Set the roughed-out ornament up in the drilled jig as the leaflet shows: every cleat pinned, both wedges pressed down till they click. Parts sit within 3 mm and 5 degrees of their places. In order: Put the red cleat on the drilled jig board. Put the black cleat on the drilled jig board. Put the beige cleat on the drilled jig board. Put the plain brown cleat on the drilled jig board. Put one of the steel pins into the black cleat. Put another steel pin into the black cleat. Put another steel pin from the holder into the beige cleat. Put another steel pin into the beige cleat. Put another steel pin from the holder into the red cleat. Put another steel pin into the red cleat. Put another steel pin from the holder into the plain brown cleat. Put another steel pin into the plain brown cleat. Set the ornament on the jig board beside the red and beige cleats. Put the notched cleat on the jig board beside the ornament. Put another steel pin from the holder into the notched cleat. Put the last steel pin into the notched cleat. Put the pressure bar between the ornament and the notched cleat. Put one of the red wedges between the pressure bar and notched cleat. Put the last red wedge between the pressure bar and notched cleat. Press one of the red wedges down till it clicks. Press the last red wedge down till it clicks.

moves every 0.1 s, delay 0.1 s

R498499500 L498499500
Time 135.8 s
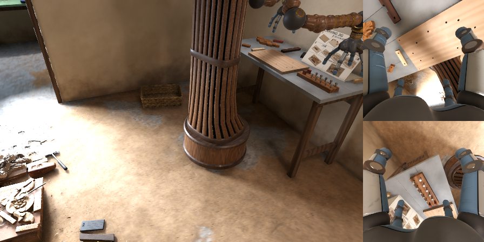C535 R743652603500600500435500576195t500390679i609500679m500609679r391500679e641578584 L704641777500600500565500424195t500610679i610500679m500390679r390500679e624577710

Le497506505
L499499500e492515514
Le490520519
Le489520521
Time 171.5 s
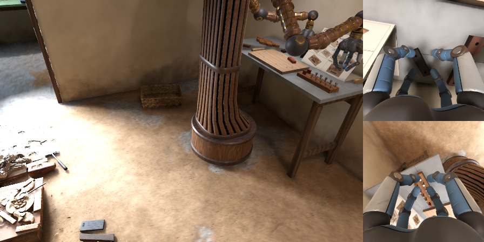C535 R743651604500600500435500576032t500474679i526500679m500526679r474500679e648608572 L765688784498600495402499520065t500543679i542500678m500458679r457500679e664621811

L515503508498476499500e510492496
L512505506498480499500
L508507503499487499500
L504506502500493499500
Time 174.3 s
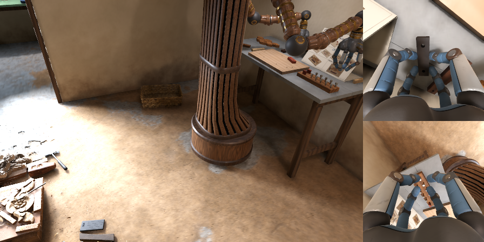C535 R743651604500600500435500576032t500474679i526500679m500526679r474500679e648608572 L755689788502600490401501489042t500532678i533499679m501470679r468501679e653630812

L449497502500505501500
L448496503500505502500
L448496503500506502500
L449497503500506502500
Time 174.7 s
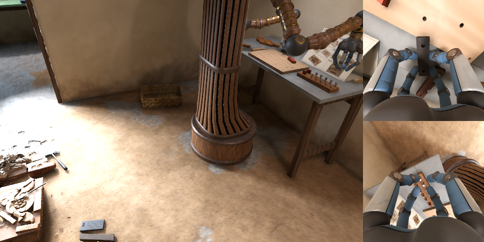C535 R743651603499600500435500576032t500474679i526500679m500526679r474500679e648608572 L732688789502599490400502497042t500532679i533500678m501470679r468501679e633641809

L451497503500505502500i496503499m496505498r506496498e464516481
L463498502500503502500
L476499501500502502500
L481500501500502502500
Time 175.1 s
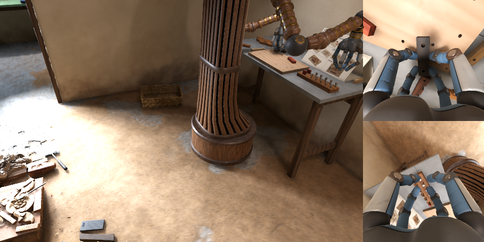C535 R743651603500600500435500576032t500474679i526500679m500526679r474500679e648608572 L714686790501599490400502503043t500532678i533500679m501470679r468501679e616649800

L483499502500502501500e489502500
L482498501500502501500e488500512
L481498502501502501500e488498517
L480499502500502501500e486498517
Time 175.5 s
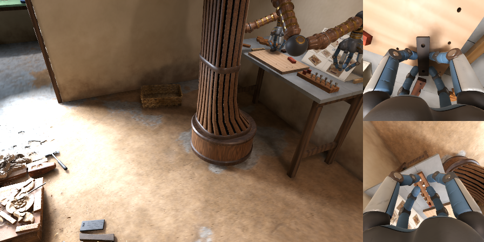C535 R743651603499600500435500576032t500474679i526500679m500526679r474500679e648608572 L707686790500599490400501506043t500532678i533500679m501470679r468501679e609651798

L479499502499502501500e485498516
L479498502500502501500e484498515
L479498502500502501500e484497515
L478499502499502501500e483495520
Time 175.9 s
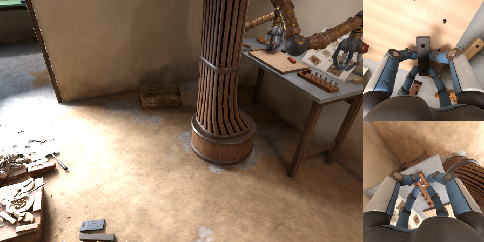C535 R743651603499600500435500576032t500474679i526500679m500526679r474500679e648608572 L698685791500600491400501509043t500532678i533500679m501470679r468501679e602651803

L471500502499503501500e476489536
L464502503500504501500e470484545
L469506503499503501500e474484539
L480510501e484486530
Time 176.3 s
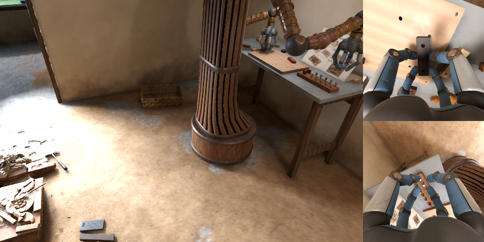C535 R743651604499600500435500576032t500474679i526500679m500526679r474500679e648608572 L686686792500600491401501513043t500532678i533500679m501470679r468501679e590646818

L490507500499501501500e494491518
hold
L499500501
hold
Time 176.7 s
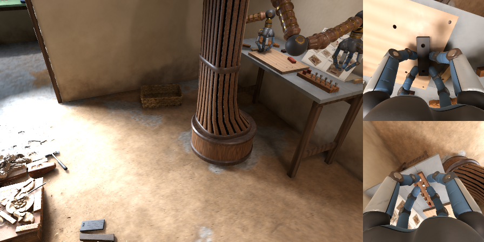C535 R743651603499600500435500576032t500474679i526500679m500526679r474500679e648608572 L682688791499600490401500514043t500532678i533500679m501470679r468501679e585642826

hold
hold
L500503501500501500500e502497505
L501505501e503494510
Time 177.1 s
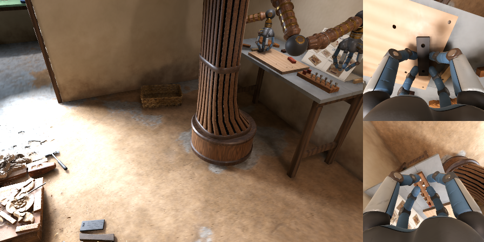C535 R743651604500600500435500576032t500474679i526500679m500526679r474500679e648608572 L682689792498599490401500515043t500532678i533500679m501470679r468501679e585642826

L501506501e503494512
L500505500e502495511
hold
L498500501
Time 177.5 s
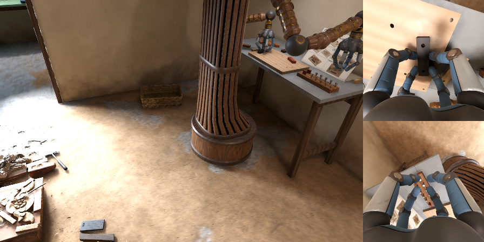C535 R743651604499600500435500576032t500474679i526500679m500526679r474500679e648608572 L683691792498600490401500515043t500532678i533500679m501470679r468501679e587639831

hold
hold
L499500500t500497499i497503499m497504499r504497498e502497505
L499501500t500499500i499501500m499501500r501499500e503495509
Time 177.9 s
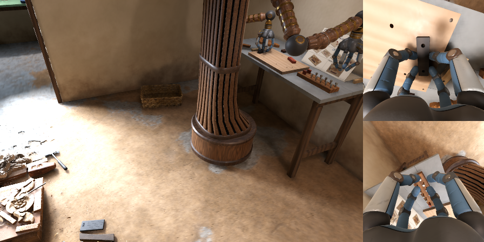C535 R743651603500600500435500576032t500474679i526500679m500526679r474500679e648608572 L683691792498599490401500515043t500532678i533500679m501470679r468501679e586639832

Lt500501500i501500500m500499500r499500500
Lt500502500i501500500r498500500
Lt500502500i502500500m499498500r497500500
Lt500503500i503501500m499497500r497500500
Lt500505500i506501500m499492500r493499501
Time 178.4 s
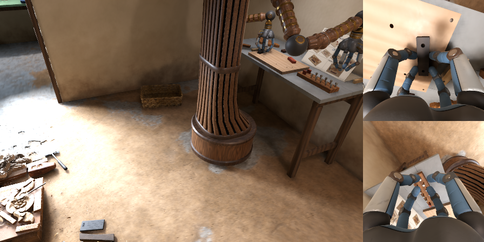C535 R743651604499600500435500576032t500474679i526500679m500526679r474500679e648608572 L683692792498600490401500515046t500534679i534499679m502468679r467501678e587638834

L499499501i504501500r492499501
L499491501m499495500r492498501e505493511
L499484502500501500500e509485523
L497482509501505499500m499500500r499500500e509479530
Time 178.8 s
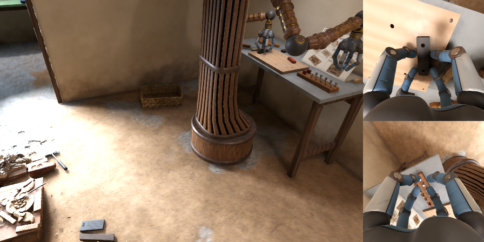C535 R743651603500600500435500576032t500474679i526500679m500526679r474500679e648608572 L683690792498600490401500515058t500539679i539500679m501461679r460500679e588636836

L495485519502509499500r502500500e503479529
L493491533503516499500e496476529
L491497543504520499500
L490506543504520498500
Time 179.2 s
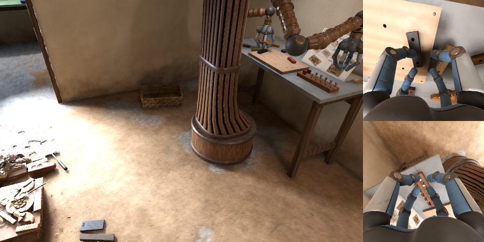C535 R743651604499600500435500576032t500474679i526500679m500526679r474500679e648608572 L681684800498600494405500530059t500539679i539500679m500461679r460500679e589626849

L491514537503518498500
L494517524502511499500
L497516511501505499500
L499509503
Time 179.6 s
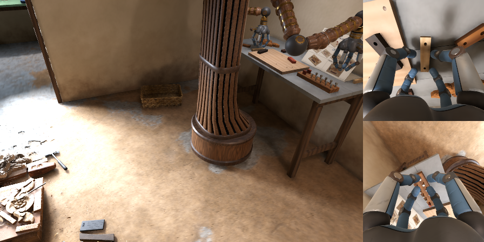C535 R743651604500600500435500576032t500474679i526500679m500526679r474500679e648608572 L678689816500600499415500553059t500539679i539500679m500461679r460500679e583616859

hold
hold
hold
L498506500500499501500t500497500i497500500m500504500r504500500
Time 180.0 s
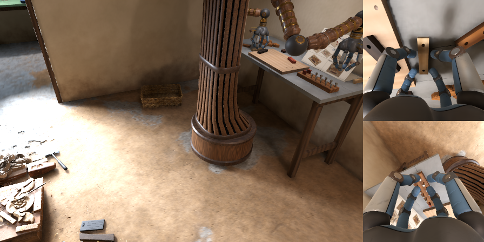C535 R743651603499600500435500576032t500474679i526500679m500526679r474500679e648608572 L678691817500600500416501554059t500539679i539500679m500461679r461500679e582616859

L498512500t500495500i494500500m500506500r506500500
L498513500
L498511500t500495500i494500500m500506500r506500500
L499506500t500495500i494500500m500506500r506500500
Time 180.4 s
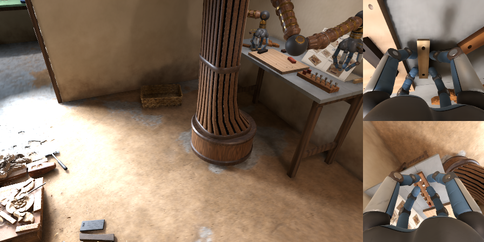C535 R743651604499600500435500576032t500474679i526500679m500526679r474500679e648608572 L677696817499600500416499554049t500534679i534500679m500466679r466500679e582617858

Lt500499500i498500499m500502499r502500499
L499500500t500497498i494500497m499506497r506499497
Li494501496
Li494501497
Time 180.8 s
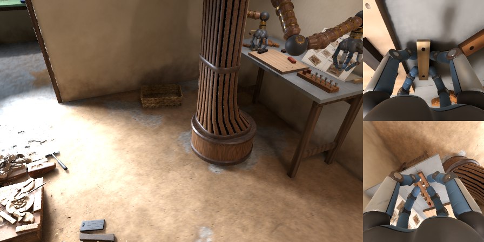C535 R743651604500600500435500576032t500474679i526500679m500526679r474500679e648608572 L678697817499600500416500554045t500533679i532499679m501468679r468501679e582618857

Li495502498
Li496502499
L499498500
L499491500
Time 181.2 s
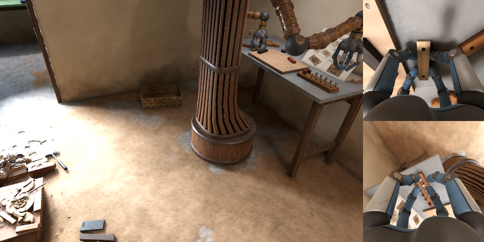C535 R743651604499600500435500576032t500474679i526500679m500526679r474500679e648608572 L678697817499600500416500554045t500533678i532499678m501468679r468501679e582618857

L500483499500501500500
L506475493500506500500
L512471486500512500500i495503498m498505498r505498498
L519478478500519500500
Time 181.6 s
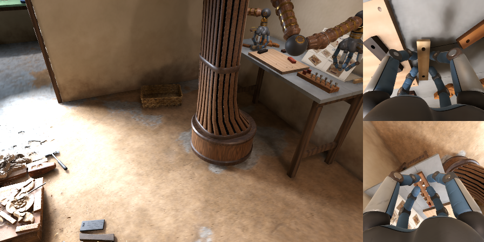C535 R743651604500600500435500576032t500474679i526500679m500526679r474500679e648608572 L680689814500600500419500559045t500533678i532499679m501468679r468501679e585616859

L524487471500524500500
L526493468500526500500
L525496468500526500500
L525497469500526499500
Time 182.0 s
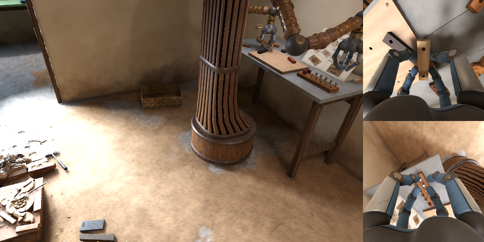C535 R743651604499600500435500576032t500474679i526500679m500526679r474500679e648608572 L691683801499600500446499584045t500533678i532500679m501468679r468501679e604612862

L525497469499526499500
L525497470499525499500
L524498470500524499500
L523503472500523499500t500496498i496504498m497504498r505497498
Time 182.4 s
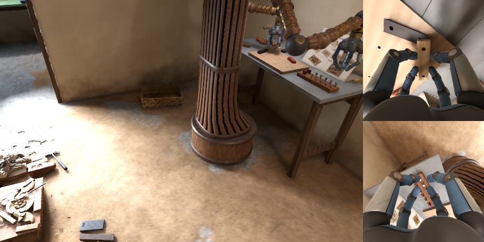C535 R743651604499600500435500576032t500474679i526500679m500526679r474500679e648608572 L702683788499600501483499599045t500533678i532500679m501468679r468501679e625608860

L520509476499521500500
L512512485499513499500
L505512493499506499500
L500508499
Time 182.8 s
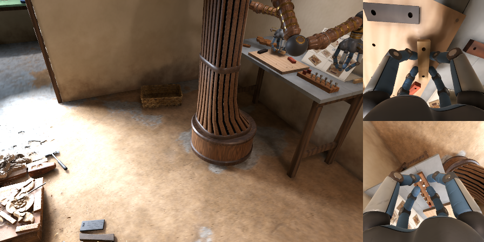C535 R744651603499600500435500576032t500474679i526500679m500526679r474500679e648608572 L710687778499600501509499600045t500533678i532500678m501468678r468500679e640606854

L499502501500500499500
hold
hold
L498503500
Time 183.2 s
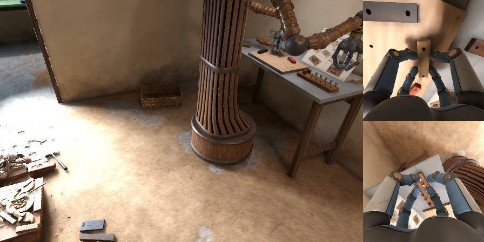C535 R743651604500600500435500576032t500474679i526500679m500526679r474500679e648608572 L710688778500600501511499599045t500533678i532500678m501468678r468500679e640607854

L498507501500499500500
L499507501
L499505501
hold
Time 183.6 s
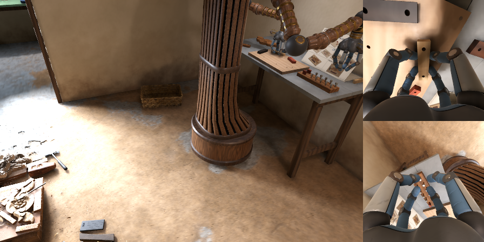C535 R743651604499600500435500576032t500474679i526500679m500526679r474500679e648608572 L710691778499600501510499600045t500533678i532500678m501468678r468500679e640608853

L499500500
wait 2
L499500501t500498499i497502499m497503499r504498498
L499501501t500499500i499501500m499501500r501499500
Lt500501500i501500500m500499500r499500500
Lt500502500i502500500m500499500r498500500
Lt500502500i502501500m500498500r498500500
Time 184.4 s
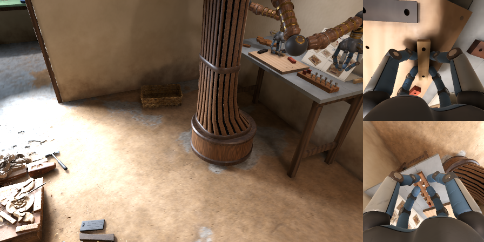C535 R743651603500600500435500576032t500474679i526500679m500526679r474500679e648608572 L710692778500600501510499600046t500533678i532499679m501468679r468500679e639608853

Lt500503500i503501500m499497500r497500500
Lt500506500i506501500m499493500r493500500
L498498500t500507500i508500500m499492500r492500500
L498490500
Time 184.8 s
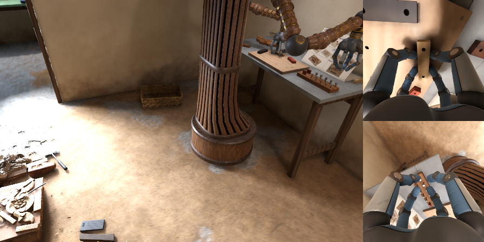C535 R743651604499600500435500576032t500474679i526500679m500526679r474500679e648608572 L710692778500600501510499600053t500537678i536500679m501464679r464501679e639608853

L498482502m500496500
L493479509500499500500i502500500
L485481517
L476488528499498500500r499499500
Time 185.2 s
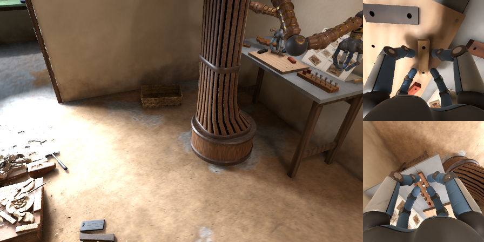C535 R743651603499600500435500576032t500474679i526500679m500526679r474500679e648608572 L708685781500600501509499600065t500542678i542500679m500458679r458501679e636605857

L469496536499497500500
L467501540500496500500
L467504540500496500500
L467505539500497501500
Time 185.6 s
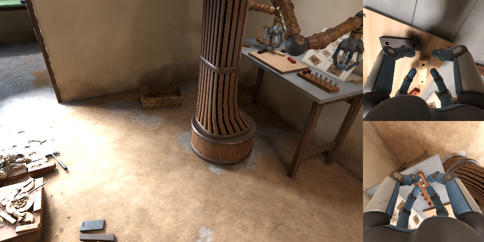C535 R743651604500600500435500576032t500474679i526500679m500526679r474500679e648608572 L697683794501600500505500600065t500542678i542500679m500457679r457500679e621603865

L467504540500497501500
L467504540500496501500
L467504540500496501500
L467504540500497500500
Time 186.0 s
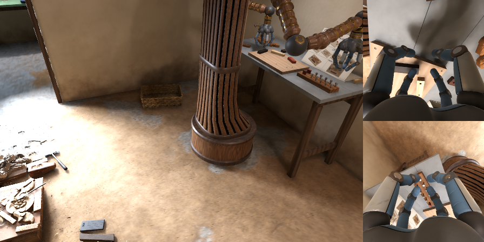C535 R743651603499600500435500576032t500474679i526500679m500526679r474500679e648608572 L683685812500600500499500600065t500542678i542500679m500457679r457500679e599598872

L467504540500497500500
L467504540500496500500
L468504539500496500500
L469506536500497501500
